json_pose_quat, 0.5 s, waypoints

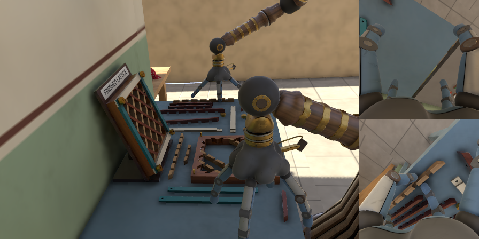R 607 -514 24, 0 0 -100, 2 100 0, 20, tips 0 -20 178, 146 0 158, 0 20 179, -146 0 157. L 479 561 170, 0 0 -100, -94 34 0, 195, tips 0 110 179, 110 0 179, 0 -110 179, -110 0 179. Base. Camera 527 1216 713, 16 -89 -42, -99 -14 -9
{"right": {"position": [0.607, -0.514, 0.024], "rotation": [0.002, -0.009, -1.000, -0.002], "gripper": 0.020, "thumb": [0.000, -0.020, 0.178], "index": [0.146, 0.000, 0.158], "middle": [0.000, 0.020, 0.179], "ring": [-0.146, 0.000, 0.157]}, "left": {"position": [0.479, 0.561, 0.170], "rotation": [0.000, -0.575, 0.818, 0.002], "gripper": 0.195, "thumb": [0.000, 0.110, 0.179], "index": [0.110, 0.000, 0.179], "middle": [0.000, -0.110, 0.179], "ring": [-0.110, 0.000, 0.179]}, "base": [0.000, 0.000, 0.000]}

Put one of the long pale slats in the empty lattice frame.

{"right": {"position": [0.608, -0.514, 0.051], "rotation": [0.002, -0.044, -0.999, -0.002], "gripper": 0.021, "thumb": [0.000, -0.020, 0.179]}}
